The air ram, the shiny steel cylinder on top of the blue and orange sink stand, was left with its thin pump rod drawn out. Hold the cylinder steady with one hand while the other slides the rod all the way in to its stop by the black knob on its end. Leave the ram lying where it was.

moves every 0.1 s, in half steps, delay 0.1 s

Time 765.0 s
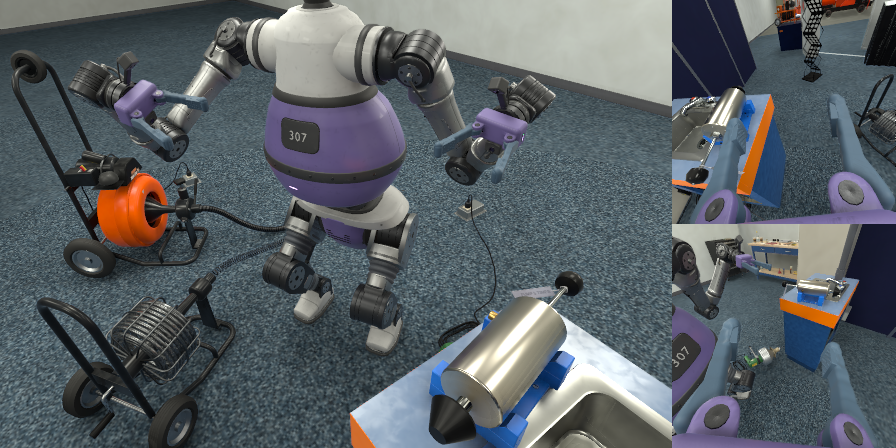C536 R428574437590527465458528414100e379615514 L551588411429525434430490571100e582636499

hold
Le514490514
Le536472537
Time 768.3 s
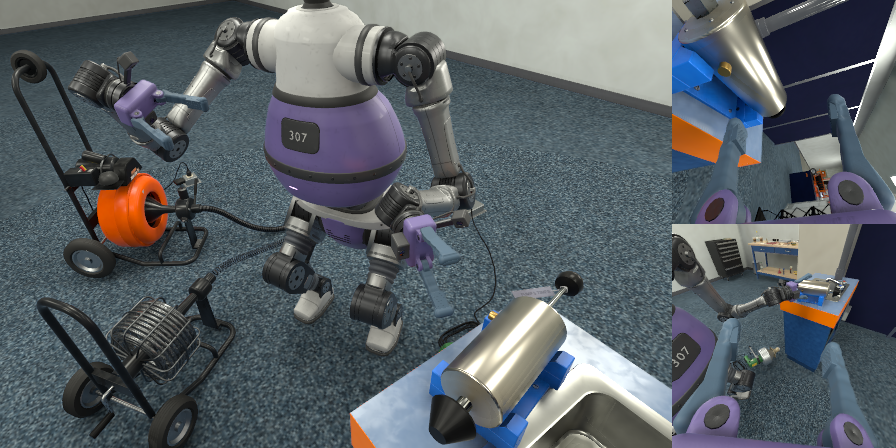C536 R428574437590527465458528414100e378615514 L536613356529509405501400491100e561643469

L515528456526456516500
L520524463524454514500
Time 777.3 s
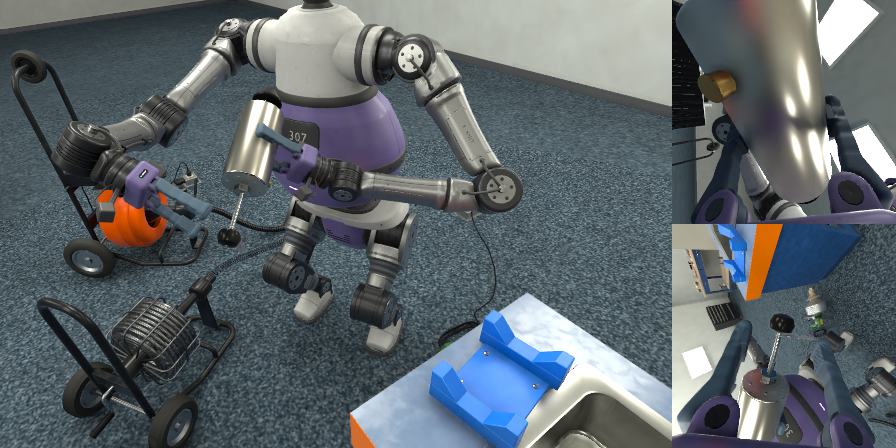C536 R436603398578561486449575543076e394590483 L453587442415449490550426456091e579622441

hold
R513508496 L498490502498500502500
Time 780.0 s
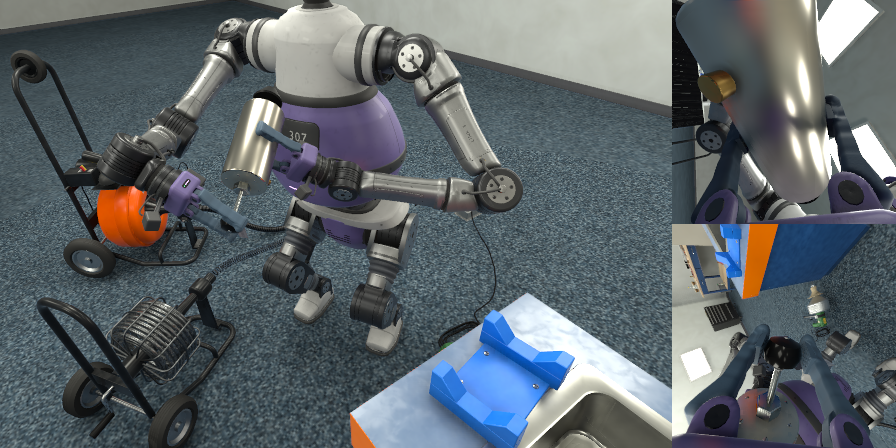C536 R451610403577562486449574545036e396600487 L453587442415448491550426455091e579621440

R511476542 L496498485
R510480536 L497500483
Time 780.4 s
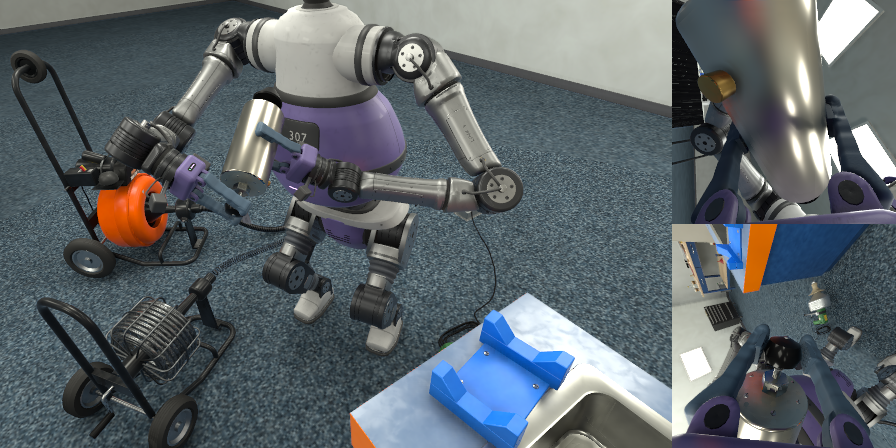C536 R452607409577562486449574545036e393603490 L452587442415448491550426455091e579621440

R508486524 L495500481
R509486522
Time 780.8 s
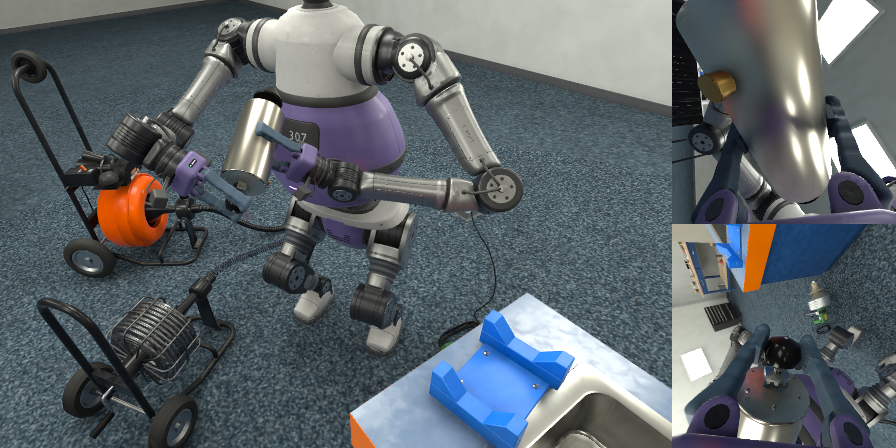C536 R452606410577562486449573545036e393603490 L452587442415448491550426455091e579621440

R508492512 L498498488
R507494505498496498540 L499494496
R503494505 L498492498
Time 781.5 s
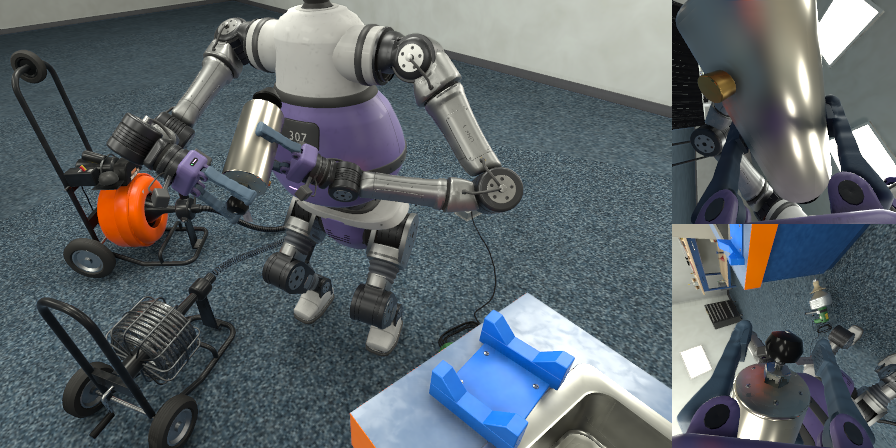C536 R453606410578561487449574544076e393603490 L453587442415448490550426456091e579621440

R500500500
hold
hold
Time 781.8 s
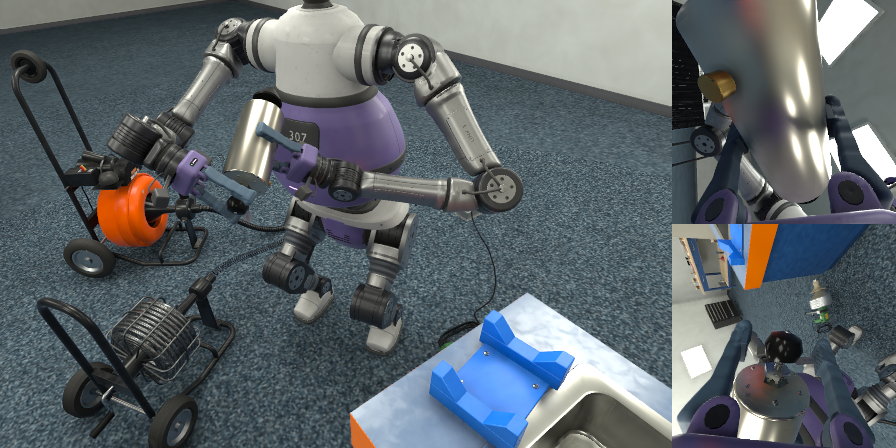C536 R453606410578561487449574544076e393603490 L453587442415448490550426456091e579622440

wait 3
L498494502
hold
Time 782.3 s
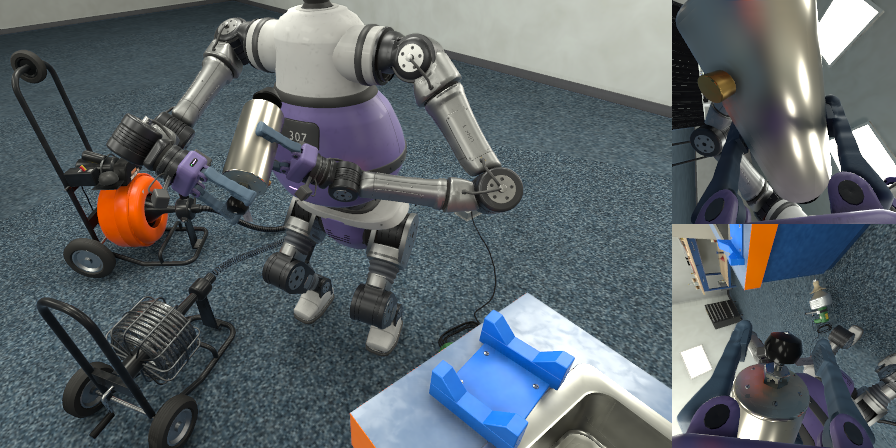C536 R453606410578561487449574544076e393603490 L453587442415448490550426456091e579622440

L498494502
hold
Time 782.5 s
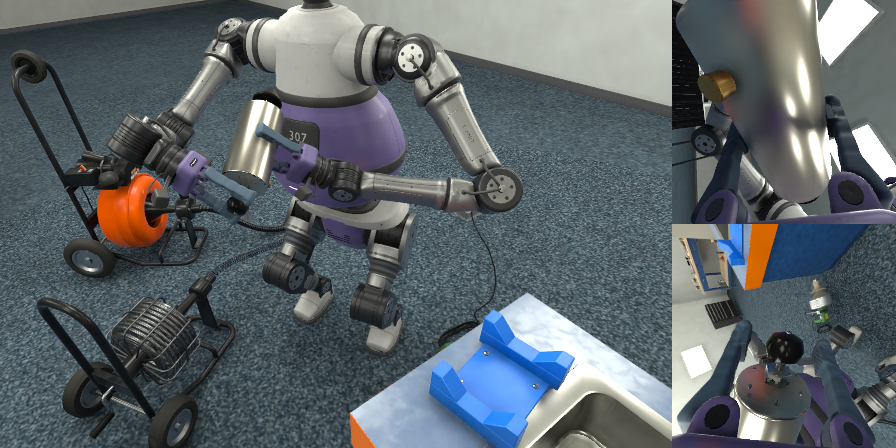C536 R453606410578561487449574544076e393603490 L452587442415448490550426456091e579622440

hold
R487486504500500500524
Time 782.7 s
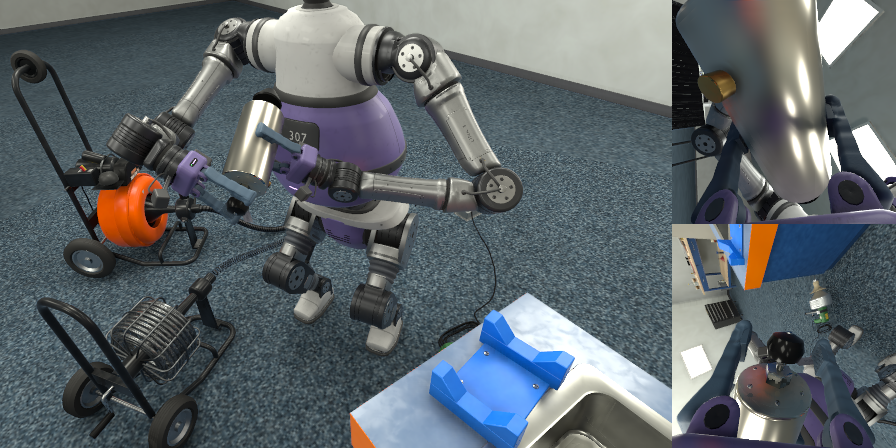C536 R453606410578561487449574544076e393603490 L452587442415448490550426456091e579622440

R470474507 L500490500
R456462511 L510488489496490501500
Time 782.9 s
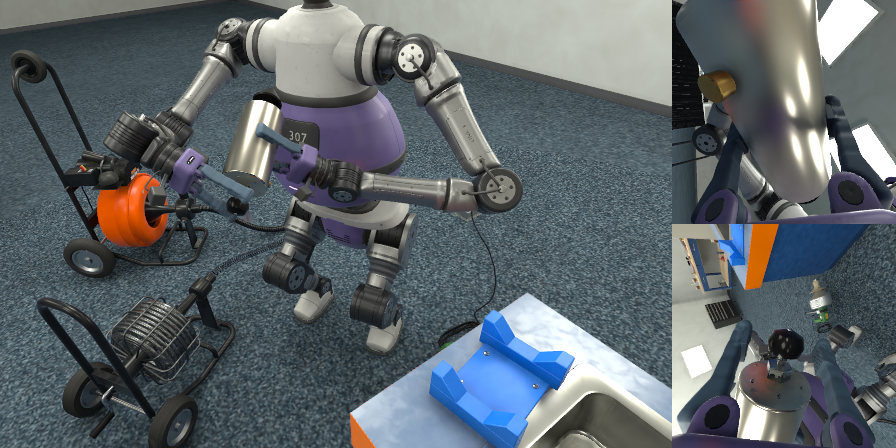C536 R449603411578561486449574544082e391601490 L453587442415448490550426456091e579622440

R447452515 L520486475494478501500
R444446519 L535486461491468503500
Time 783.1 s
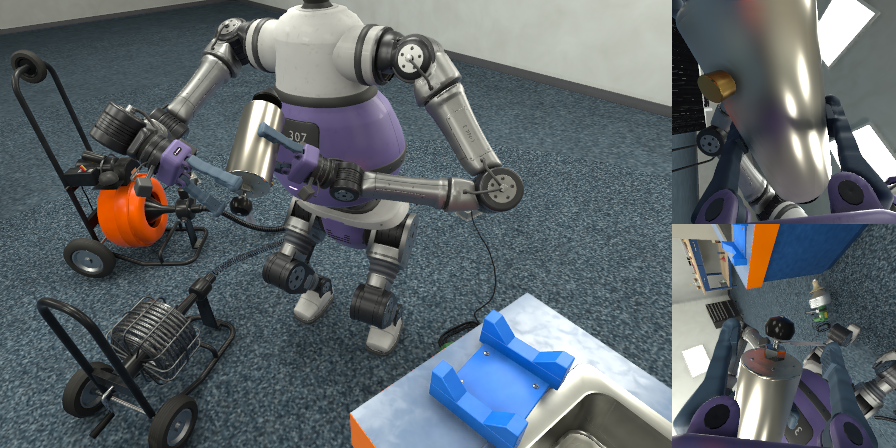C536 R443598412578561486449574544100e388599491 L455587439416448484554425462091e581623443

R446446519 L545482451488462502500
R454450521e479480505 L553482440484456499500
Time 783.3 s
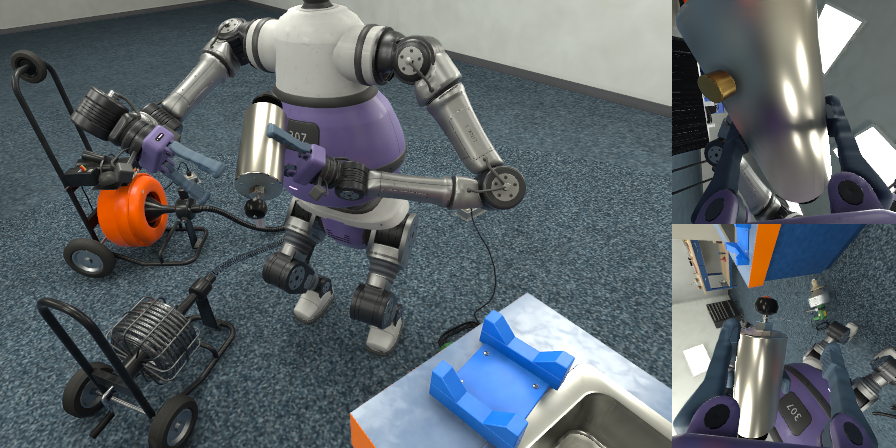C536 R439594414578561486449574544100e386598491 L459586435418447477558424470091e583623445

R462454522 L558480433482450499500e527510543
R472464522 L558482431484450497500
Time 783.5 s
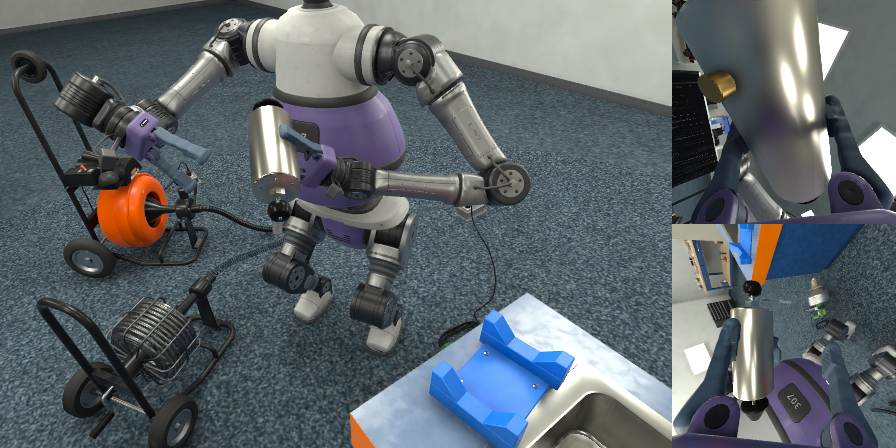C536 R434588416578561486449574544100e383595492 L465585428423446466561422486091e586624450

R479472517 L560484431485450495500
R490484511 L562486431485450493500
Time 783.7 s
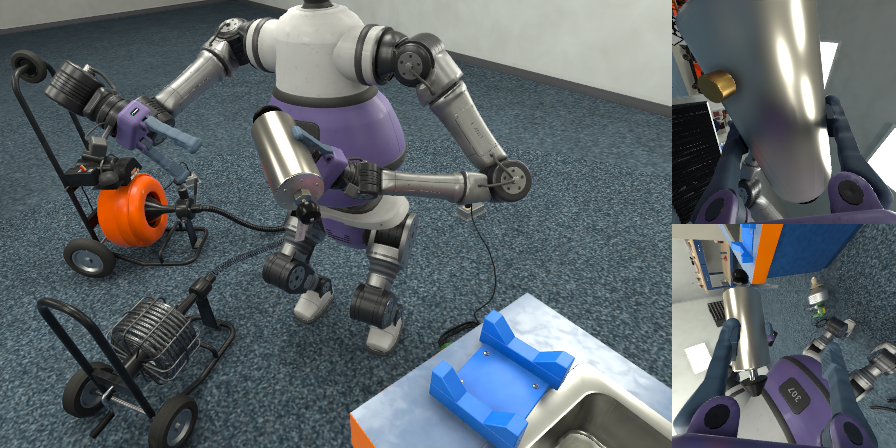C536 R430584418578561486449574544100e381593493 L474584418432445452560420507091e590625456

L562486431485448493500
L560484431485448491500
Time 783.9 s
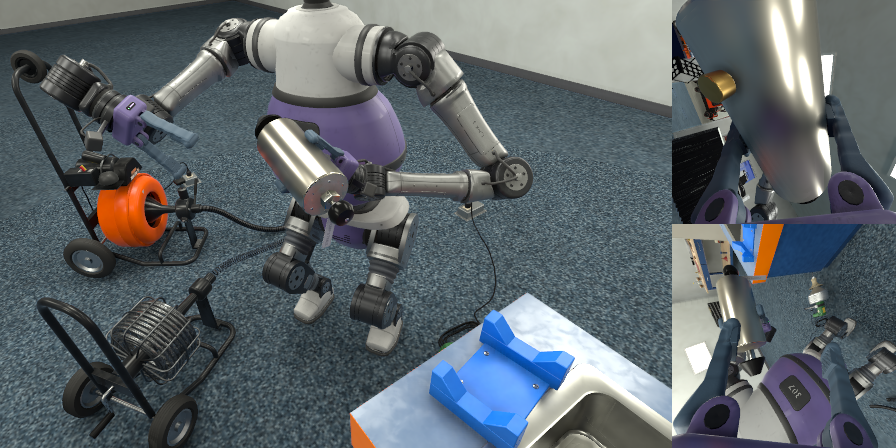C536 R430583419578561486449574544100e380593493 L481584410441444442555419523091e591626460

L560486431486450487500
L562488431488450488500
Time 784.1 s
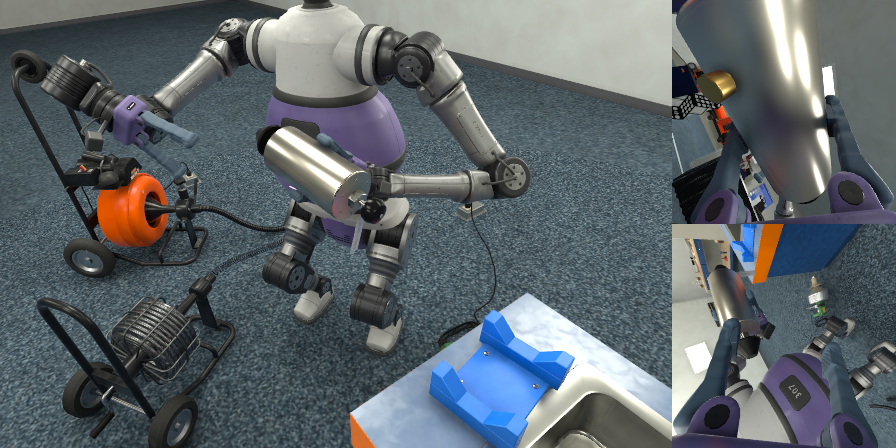C536 R430583419578561487449574544100e380593493 L488583402451443434545418537091e591626462

L564490434490450488500
L564490434492450487500e489510504
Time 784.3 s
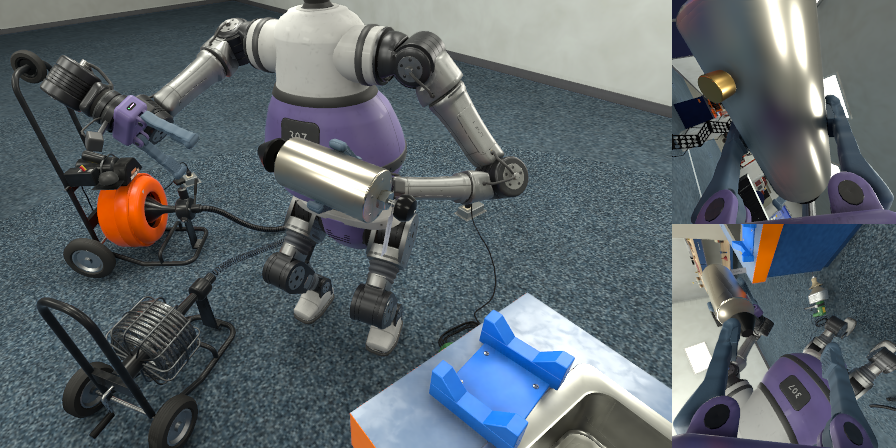C536 R430584419578561487449574544100e380593493 L495583395463443427533418547091e590628464

R500498502 L562490433494450489500e482514497
L562490431495450493500e468522497
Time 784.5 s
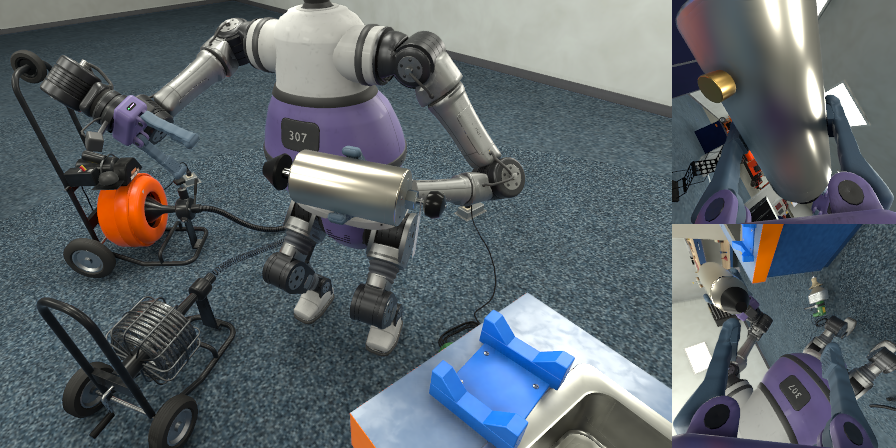C536 R430584419578561487449574544100e380593493 L502583387475443422519418554091e588629464

L562492431498450498500e458526495
L564492434498450500500e453524488
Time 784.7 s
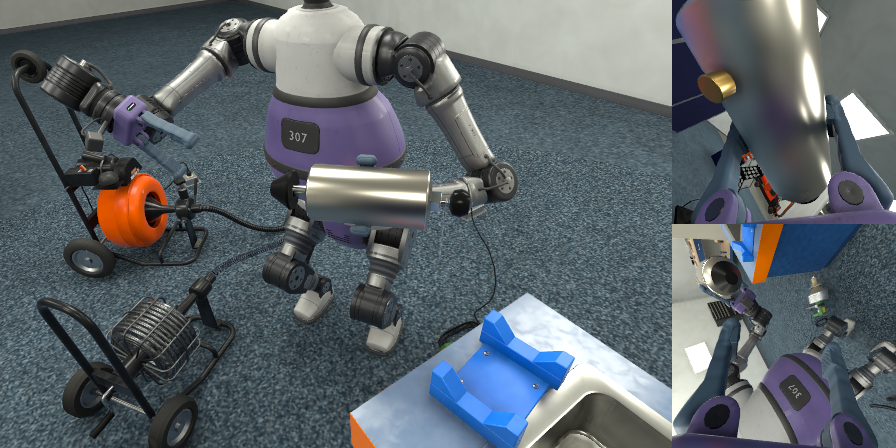C536 R430583419578561487449574544100e380593493 L508584381486443419510418556091e586631464

L564494436498450500500e452520482
L564496436498450498500e449516475
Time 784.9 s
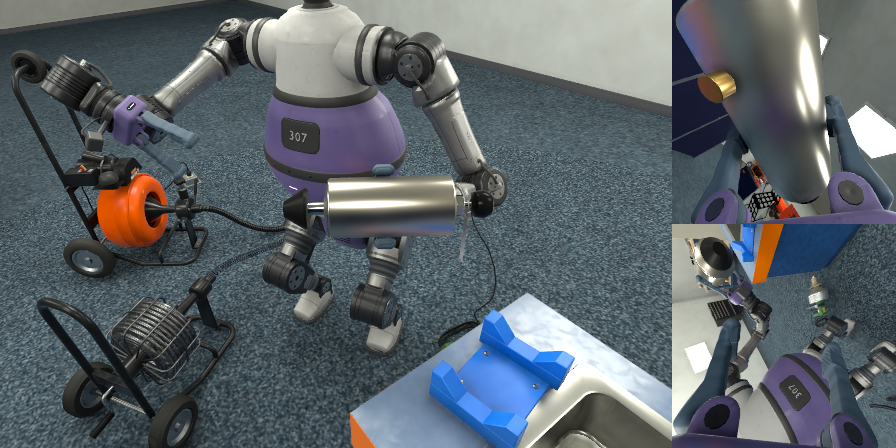C536 R430583419578561487449574544100e380593493 L517585372507443418496418557091e577635462

L561496437498450498500e446514471
L563498438498450498500e445508462
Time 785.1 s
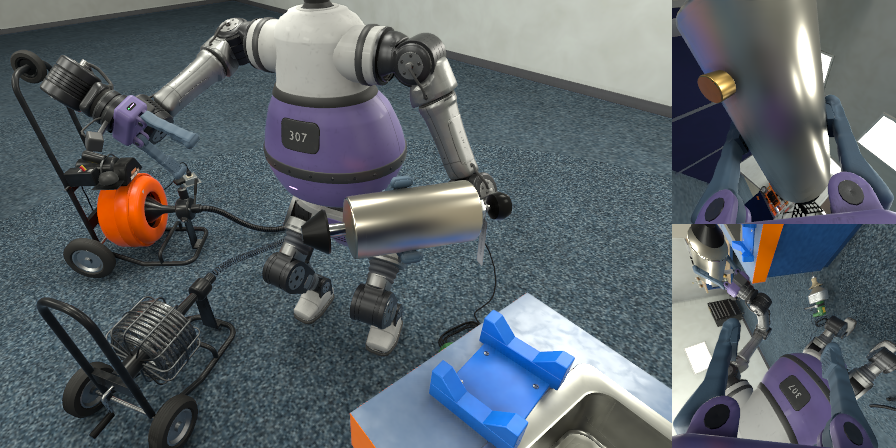C536 R430584419578561487449574544100e380593493 L525586365523443421485418555091e571637459

L561502437500452498500e448500459
L556506442500456498500e452494458
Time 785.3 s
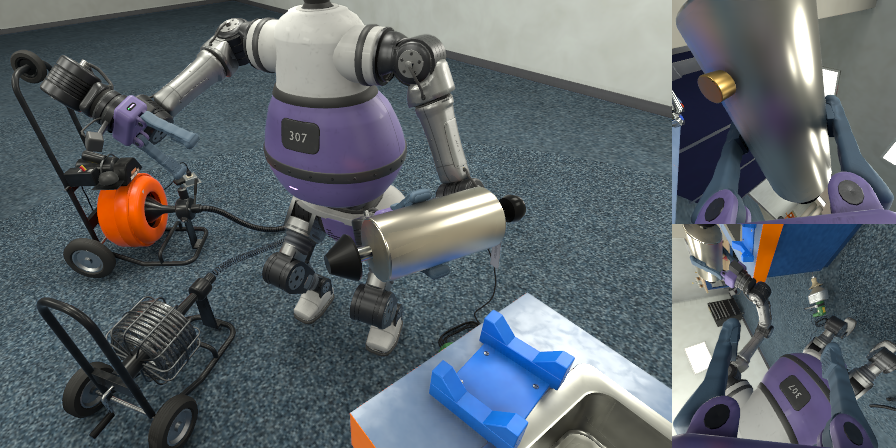C536 R430583419578561487449574544100e380593493 L532588358538443427474418551091e565637455

L549508449498460498500e456492458
L537510462498470498500e467492464
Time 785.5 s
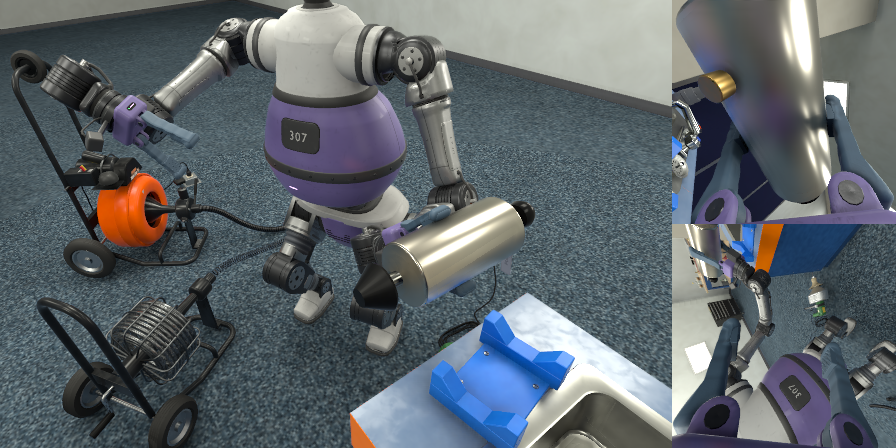C536 R430584419578561487449574544100e380593493 L538590352550443435466418546091e559636451

L525514472500480500500e478492476
L518524479506490503500e486496489
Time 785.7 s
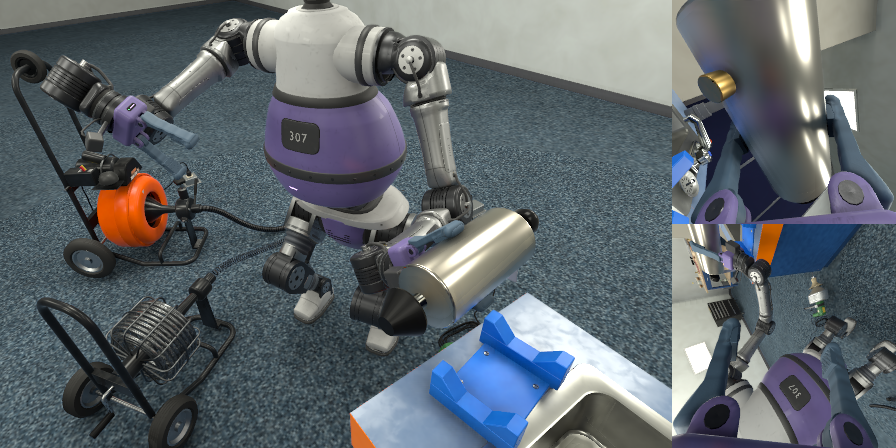C536 R430584419578561487449574544100e380593493 L541593349555443439463418543091e556636448

L515532482513498508500e491502503
L515536482523500520500e484508511
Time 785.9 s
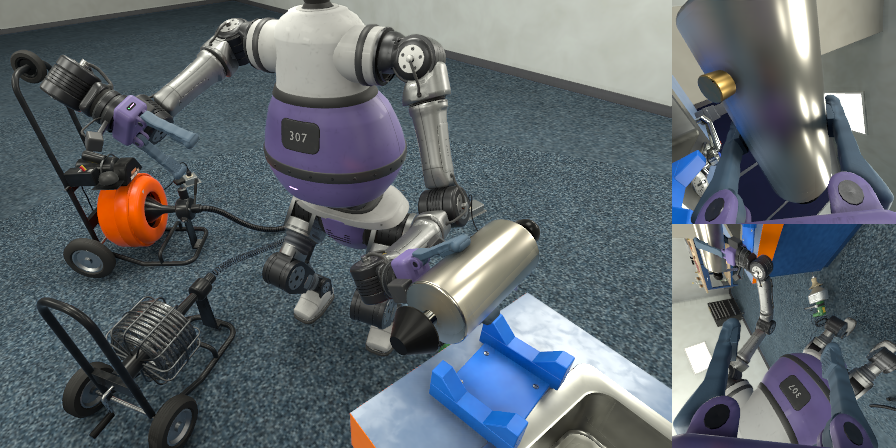C536 R430583419578561487449574544100e380593493 L543598347558448437465414538091e555636448

L517536483533500532500e471512513
L517534483537500535500e465510512
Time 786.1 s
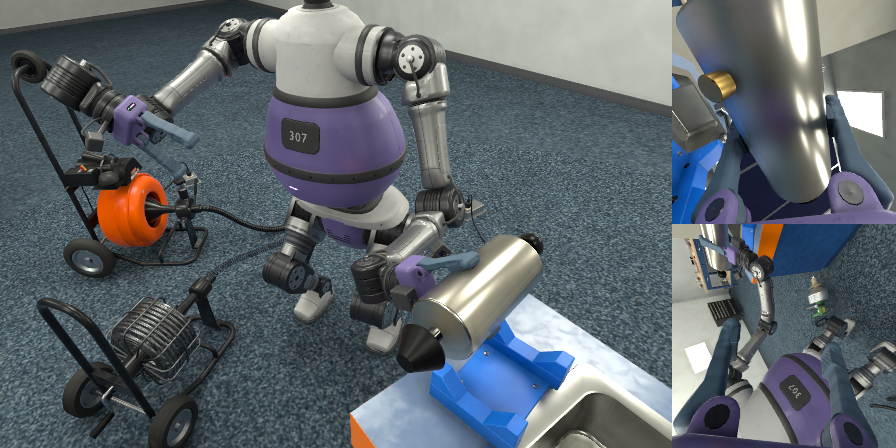C536 R430584419578561487449574544100e380593493 L545604345564465431477406526091e552638450

L517532483537500535500e464506506
L515532482537500535500e464500498
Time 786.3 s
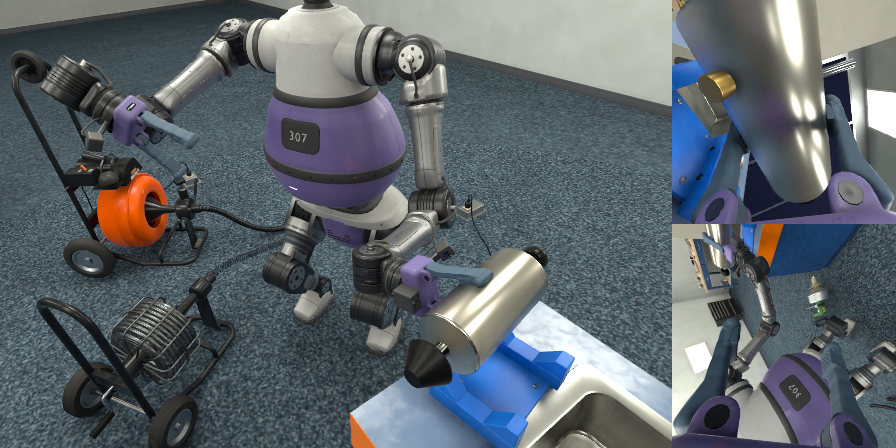C536 R430583419578561487449574544100e380593493 L547609343567485428490401512091e547638451

L515532482537502535500
L515530484537502533500
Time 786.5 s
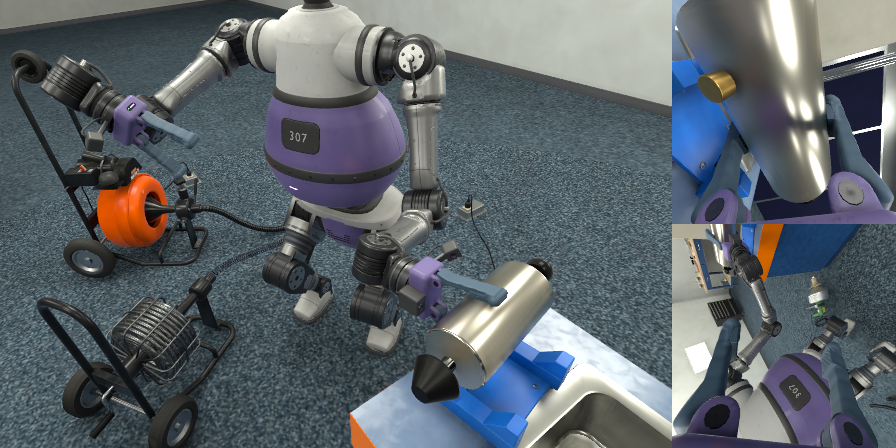C536 R430583419578561487449574544100e380593493 L549614340568505427504400496091e543638450

L515528484534500530500
L510524488524500524500
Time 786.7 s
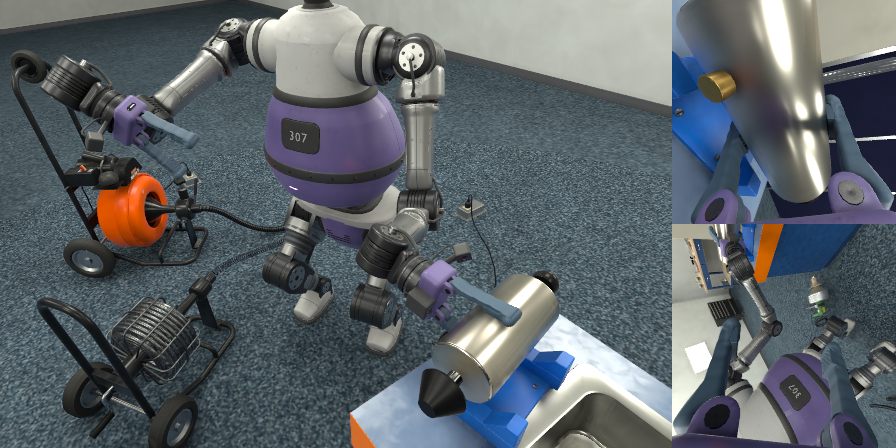C536 R430583419578561487449574544100e380593493 L551619338566524429516403482091e540637447

L508518491516500515500
L505512493507500505500
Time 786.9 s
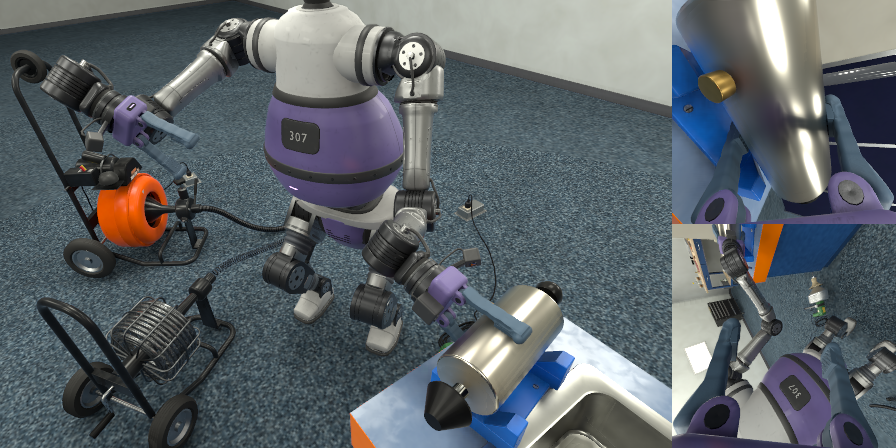C536 R430584418578561487449574544100e380593493 L552622337564532430522405477091e539636446

L505508495
L502504498
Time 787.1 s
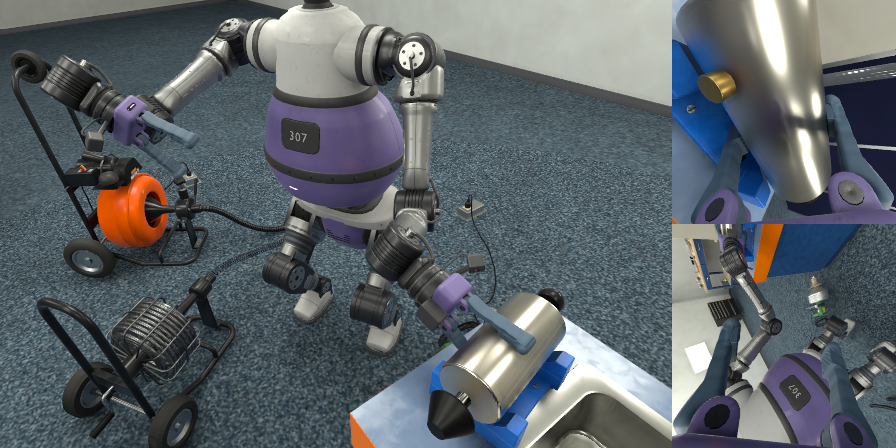C536 R430584419578561487449574544100e380593493 L553624336564534431524406475091e539635446

L500500502
hold
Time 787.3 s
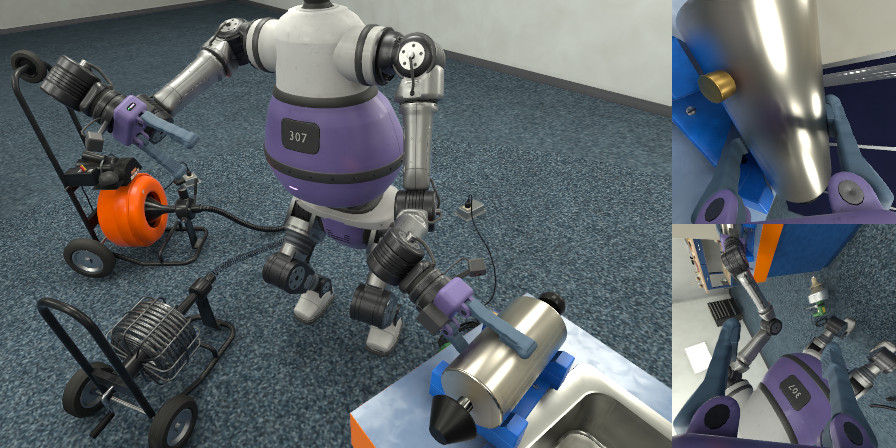C536 R430583419578561487449574544100e380593493 L553625336564534431523406475091e539636446

L499498504
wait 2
L500506502502500500510
